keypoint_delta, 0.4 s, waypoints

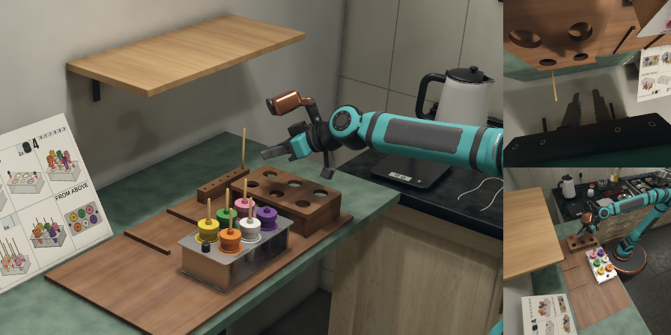R 78 822 1794, -78 48 40, -46 -1 -89, 21. Camera 1885, 2 43 90, 100 -4 0

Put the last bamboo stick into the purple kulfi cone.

R477520641501500502501500503
